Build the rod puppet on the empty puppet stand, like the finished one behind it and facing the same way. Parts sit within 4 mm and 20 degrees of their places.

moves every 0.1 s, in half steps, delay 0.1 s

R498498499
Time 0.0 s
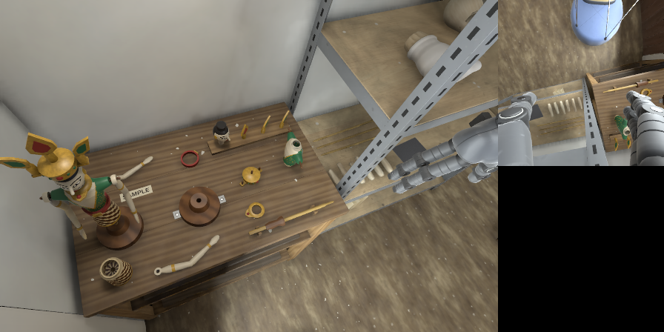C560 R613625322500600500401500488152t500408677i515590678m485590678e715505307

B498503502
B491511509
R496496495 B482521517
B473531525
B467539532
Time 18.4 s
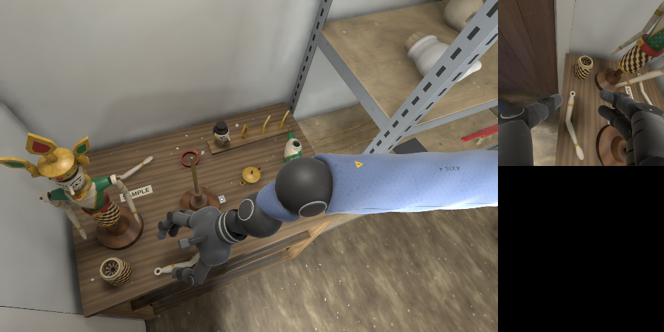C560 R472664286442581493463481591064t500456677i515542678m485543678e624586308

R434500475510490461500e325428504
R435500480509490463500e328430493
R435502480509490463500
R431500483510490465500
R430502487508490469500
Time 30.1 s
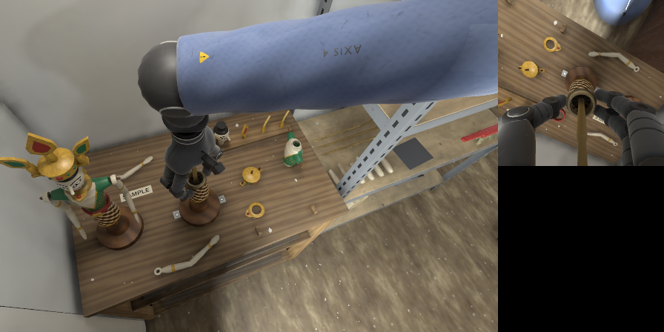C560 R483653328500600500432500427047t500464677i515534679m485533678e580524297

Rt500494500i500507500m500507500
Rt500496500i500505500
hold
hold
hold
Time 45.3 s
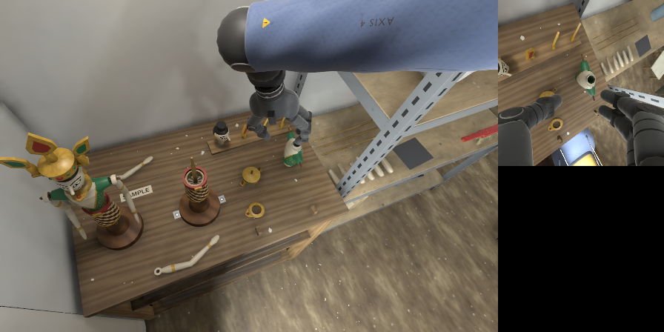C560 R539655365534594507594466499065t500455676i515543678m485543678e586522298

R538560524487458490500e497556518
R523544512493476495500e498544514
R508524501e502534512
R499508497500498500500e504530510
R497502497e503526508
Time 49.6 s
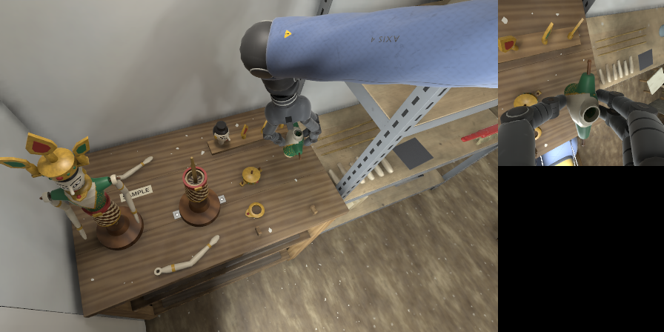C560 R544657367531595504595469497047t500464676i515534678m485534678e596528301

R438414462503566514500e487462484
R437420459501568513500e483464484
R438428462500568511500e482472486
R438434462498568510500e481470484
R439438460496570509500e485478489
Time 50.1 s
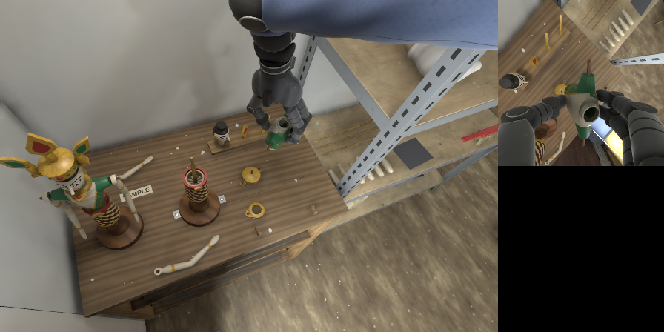C560 R528636357518598492579481442047t500464676i515534678m485534678e594516297

R437438459495570507500e485482490
R437442459493568506500e483480489
R435444458491568505500e486486492
R431440457488568504500e488490493
R428440453487568501500e484498496
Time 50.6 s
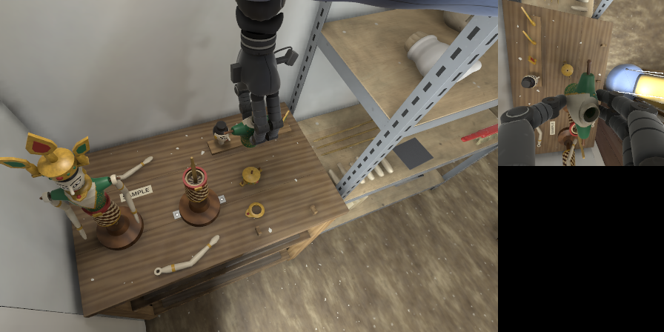C560 R511621346503598480530480407047t500464676i515534678m485534678e592510293

R421440450485566500500e481498494
R418440447485564500500e479500498
R420444448486556498500e476496495
R428454453486544497500e474500494
R443470464490530498500e477506497
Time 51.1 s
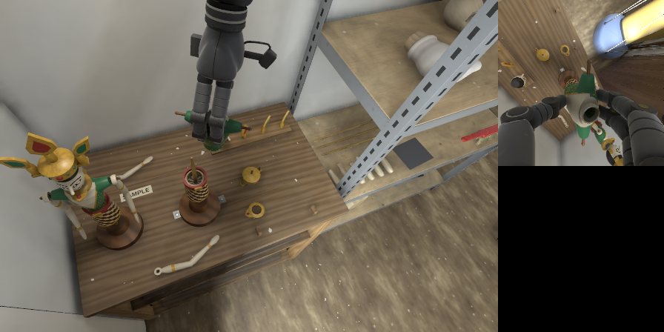C560 R490606334490595470476468408047t500464676i515534678m485534678e588507291

R460488475494518500500
R478502485
R492510493
R500508496499500502500
hold
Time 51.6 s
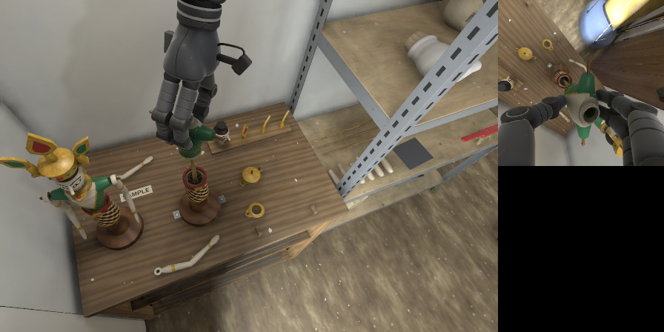C560 R483605329487594467465465413047t500464676i515534678m485534678e587510292

R499498497
hold
hold
hold
R500502496503502499500
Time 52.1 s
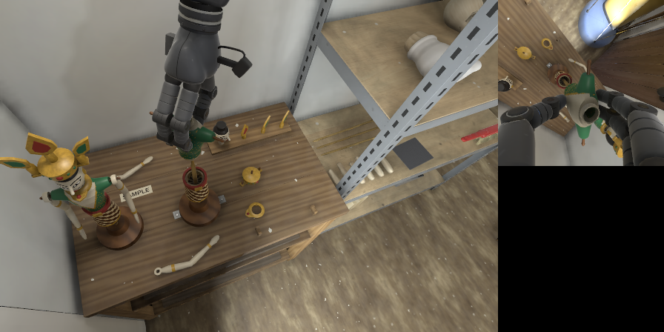C560 R483606329486593467465464413047t500464676i515534678m485534678e587510292

R499506493504502500500
R499510493
R500514496
R499518497
R499522497
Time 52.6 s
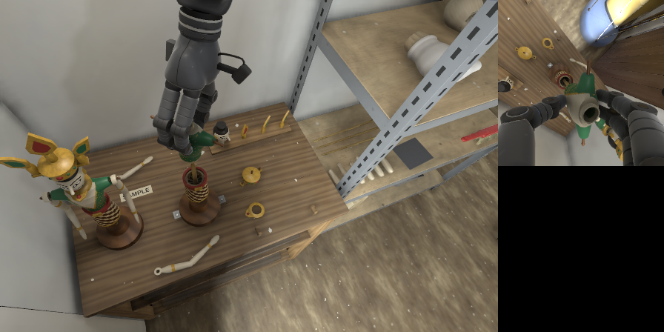C560 R483609329486594469465466413047t500464676i515534678m485534678e589512294

R499530497
R499538497
R500552496
R500564496
R500570496
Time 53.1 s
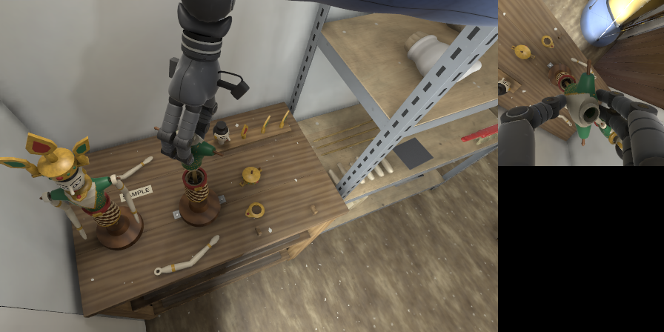C560 R483620329486594469465466413047t500464676i515534678m485534678e590520297

R499566497
R499552497e490528509
R499534497e491518505
R500516496e491516505
R500510496
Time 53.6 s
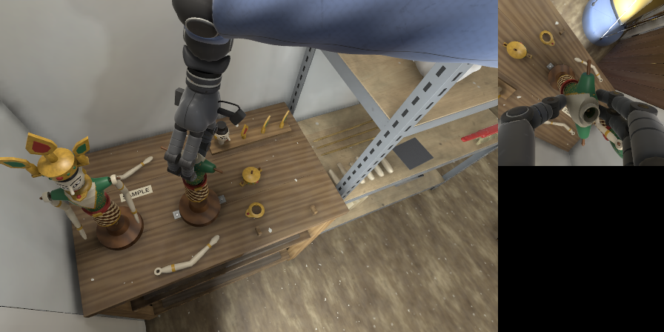C560 R483635329487594469465466413047t500464676i515534678m485534678e589527300

R499502497
R499500497
R499498497
hold
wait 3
R499498497501500498500t500504499i500497499m500496499
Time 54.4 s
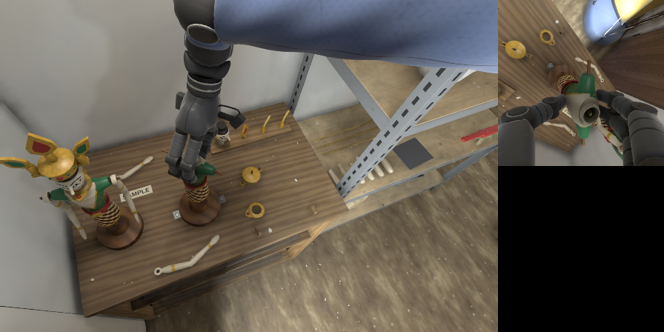C560 R483636329486594469465466413047t500464676i515534678m485534678e590527300

Rt500501500i500499500m500499500
Rt500498500i500502500m500502500
Rt500497500i500503500m500503500
Rt500496500i500504500m500504500
Rt500494500i500507500m500506500
hold
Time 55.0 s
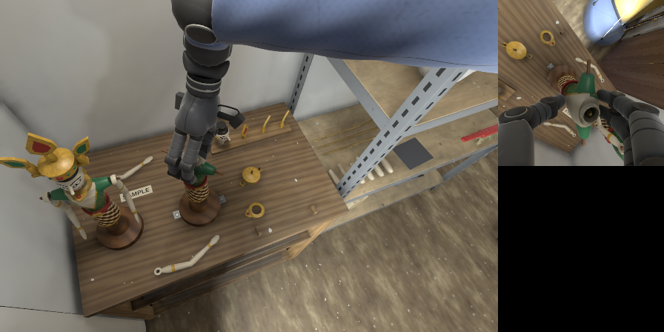C560 R483636329487594469464466413055t500460676i515537678m485538678e589527300

hold
hold
hold
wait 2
R500486500
R502472505
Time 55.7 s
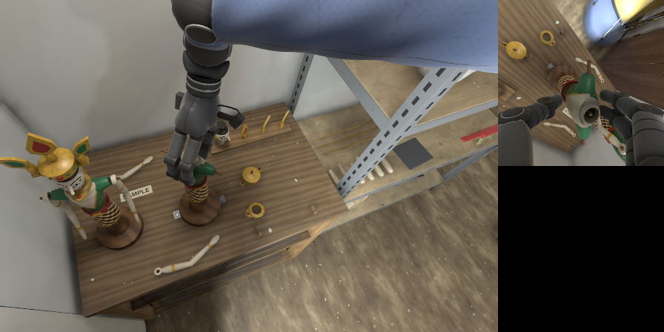C560 R483635329487594469464466413063t500456676i515542678m485542678e589527300

R506454511
R509446510
R515458495
R522480479
R522496472
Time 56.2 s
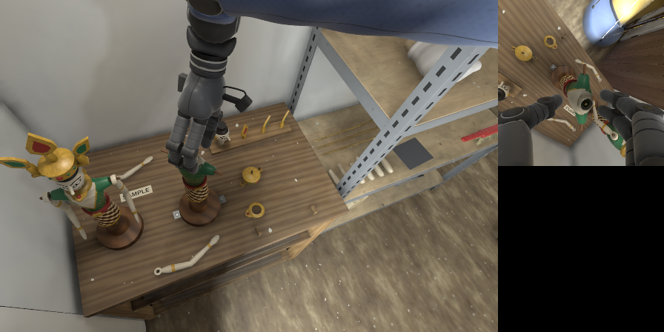C560 R487626330487594469464467413063t500456676i515542678m485542678e593521298

R517500474
R509500482
hold
hold
hold
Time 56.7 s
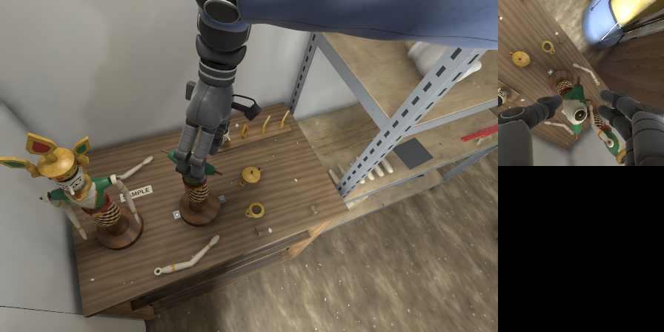C560 R489626326487594469464467413063t500456676i515542678m485542678e597521299

R499498497
hold
Rt500497501i500503501m500503501
Rt500487504i500514503m500514503
Rt500468504i500525503m500531503
Rt500459500i500539500m500536501
Rt500467496i500535497m500533497
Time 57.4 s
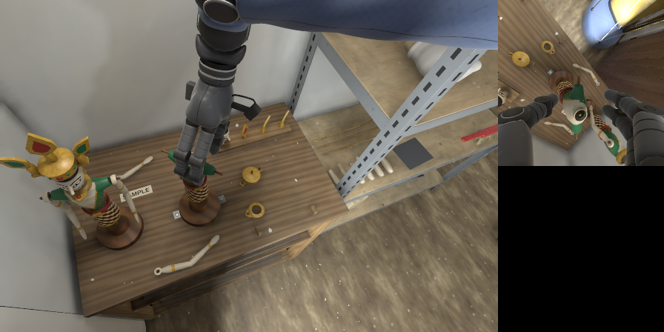C560 R489626327487594469464466413106t500434681i515561682m485564682e597521299

Rt500484496
Rt500492497m500510497
hold
hold
R497486497t500509500i500492500m500492500
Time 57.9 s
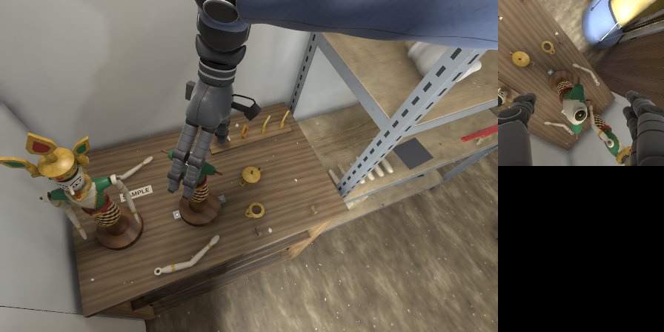C560 R489626327487594469464466413152t500407676i515590678m485590678e597521299

R495472496t500513501i500488500m500488500
R488452493502496501500t500512500i500489500m500489500
R476436490504492502500t500509499i500490499m500490499
R457426483506486502500t500507499i500489499m500489499e454452470
R440430471507480503500t500506500i500489500m500489500
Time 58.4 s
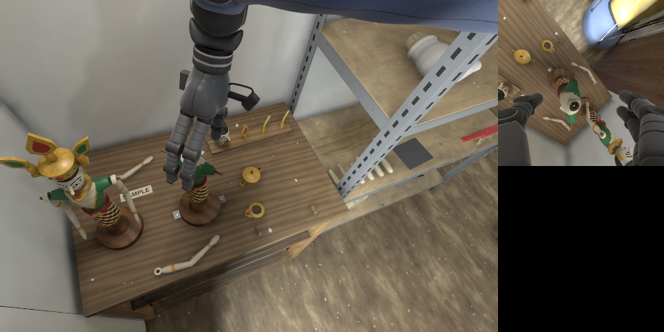C560 R486615326487595470468467411128t500423677i515574678m485574678e592513295

R429442458509476504500t500506500i500488500m500488500
R427460446511474505500t500507500i500488500m500487500
R445490439511474505500t500508500i500488500m500488500
R469518433509474504500t500508500i500488500m500488500
R497550432511470505500t500509500i500488498m500488497
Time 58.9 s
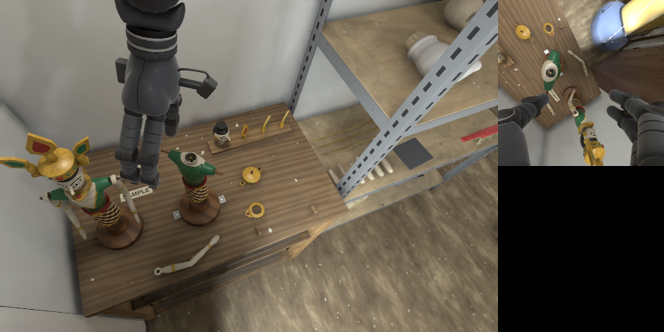C560 R470607313490597476490475404099t500434677i515556678m485555678e581505289

R518576434513464505500t500509500i500488493m500488493e523514514
R532594442513460505500t500510500i500488487m500487486e524520516
R536602450513458505500t500510500i500487485m500488485e517526518
R536608460514456503500t500510497i500489489m500489490e506530517
R534612469513456501500t500512490i500490495m500490496e494532515
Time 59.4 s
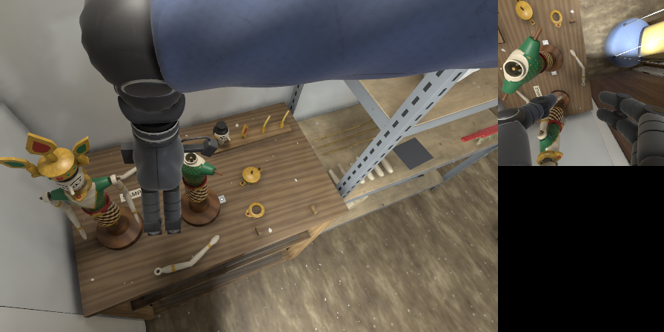C560 R476630299493599485526487404063t500449677i515534663m485534662e585510292

R530614473513458501500t500512485i500492498m500492499e484536513
R526616478513460501500t500512486e478538512
R520616482513462501500t500510492i500497500
R517616485512462498500t500508496
R513618488510466497500t500506499m500499500
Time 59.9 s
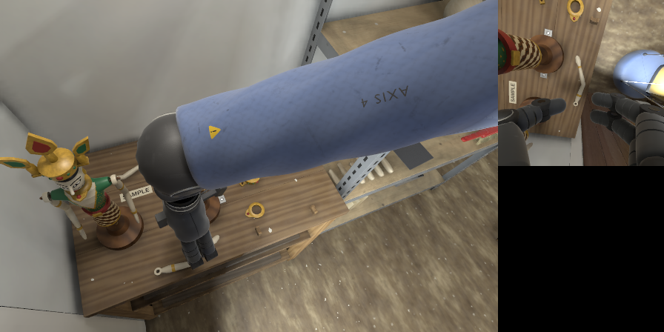C560 R483661294497600495560497420035t500468659i515525660m485525660e578520295

R508612490509472499500t500505500
R505594493507480499500e477576519
R502572494505486498500t500502500e487578521
R502548496503492499500e492556514
R501528498e493528506
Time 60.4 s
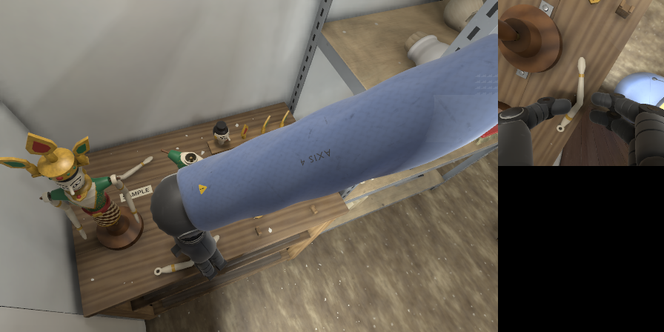C560 R485687293500600500575500434028t500474659i515525660m485524660e573537299

R499510497
R499502497
hold
hold
hold
hold
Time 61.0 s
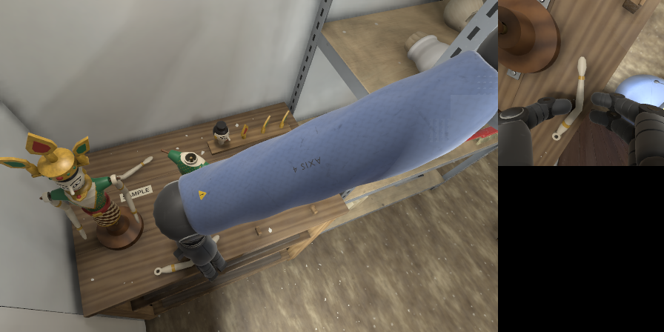C560 R485690293500600500576500435028t500474659i515525660m485524660e572538299

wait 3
R499506502
R501516503
R499526502
R500530500
R499526497
R499518497
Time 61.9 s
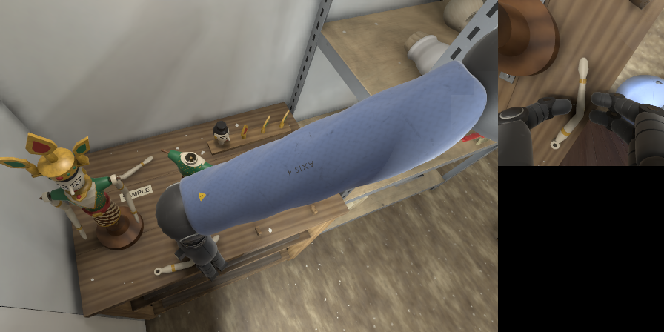C560 R485696294500600500576500435028t500474659i515525660m485524660e571543300

hold
hold
hold
R499498497
hold
R499500497
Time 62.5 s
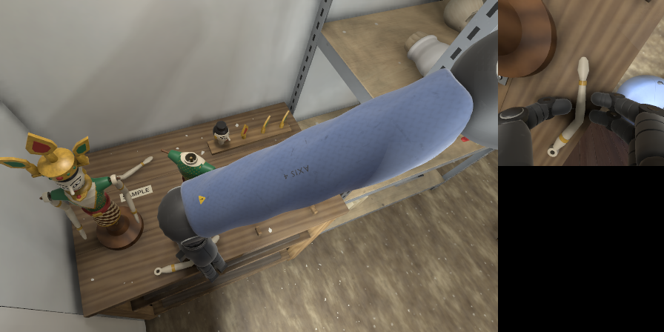C560 R485698294500600500576500435028t500474659i515525660m485524660e571544300

hold
R501500498t500504500i500495500m500495500
hold
Rt500504500i500495500m500495500
Rt500503500i500495500m500495500
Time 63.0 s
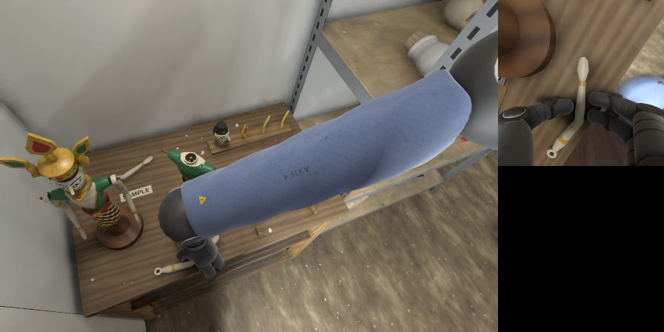C560 R486698294500600500576500435020t500478659i515520660m485520660e571545300

Rt500503500i500495500m500495500
Rt500503500i500495500m500495500
Rt500504500i500495500m500495500
Rt500504500i500495500m500495500
Rt500499500i500495500m500500499
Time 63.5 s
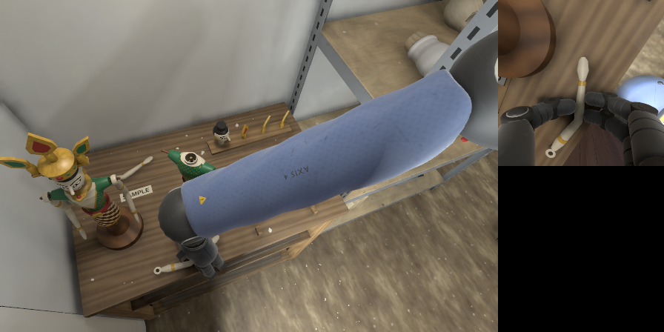C560 R486698294500600500576500435009t500482660i515513661m485514661e571545300

R498500499t500501499i500499499m500498499
Rt500503497i500498498m500497498
Rt500505497
R499498497
Ri500497498m500496498
R499500497
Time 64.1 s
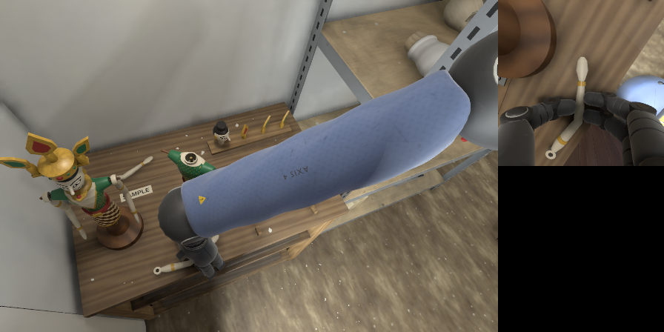C560 R485698294500600500576500435009t500482658i515513660m485514660e571545300

hold
hold
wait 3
R499494497
R499484497
R496466498503506503500
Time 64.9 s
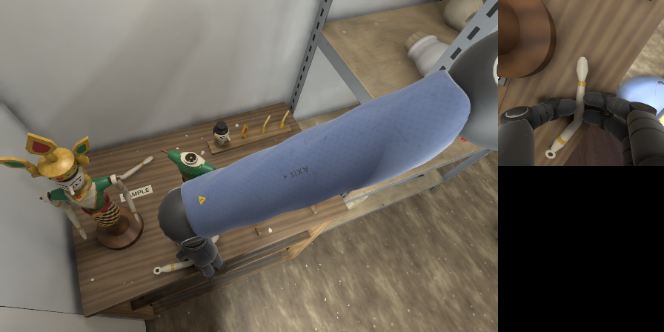C560 R485698294500600500576500435009t500482658i515513660m485513660e571544300

R493450501505514509500
R490432504507528520500
R484422507506544533500e594482519
R481420510505552541500
R479426509503556545500
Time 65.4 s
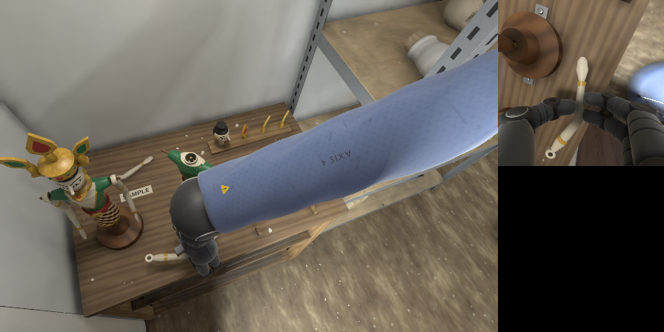C560 R482682295483598507555516418009t500482658i515513660m485513660e589538303

R479432509500556548500
R477438508495554550500e610536517
R477442508491552553500e609546514
R477444508489550554500e605564513
R477446510484546556500e602574509
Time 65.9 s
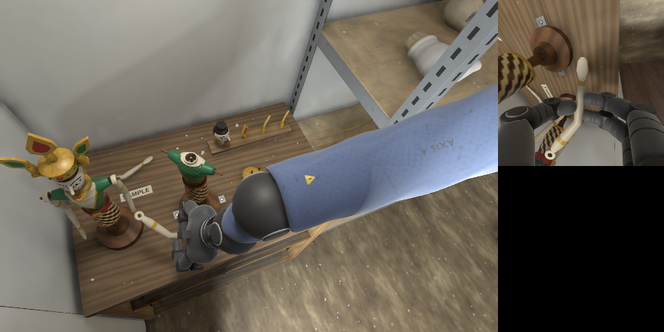C560 R476665298449583522499525403009t500482658i515513659m485513660e616547307

R474450511481544557500
R471450512478540558500
R469452513475538561500e582612499
R468452515472532562500e578616495
R465454518470528563500e563626489
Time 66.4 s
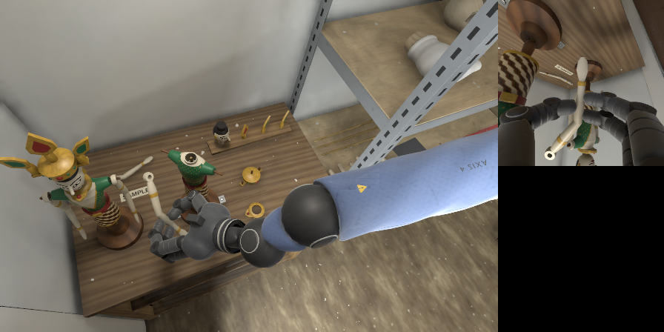C560 R468651302423555533457492410008t500482658i515513659m485513660e636570308

R457456521467524564500e540632486
R449462525467520564500e517632485
R442472530471516560500
R442486530474512552500
R453506524481506542500
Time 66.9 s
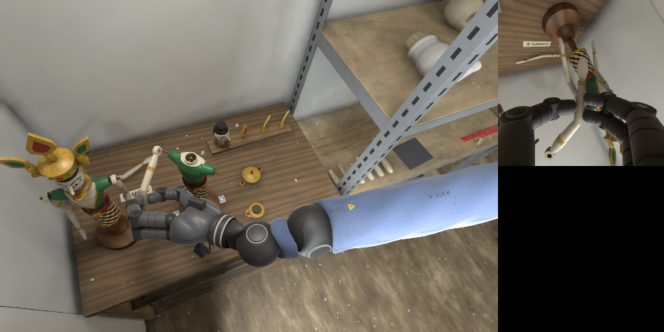C560 R455640310410521538457444429008t500482658i515513659m485513660e638599305

R472518515487502531500
R494516504495502517500
R507506492499500508500e505520493
hold
R500500494
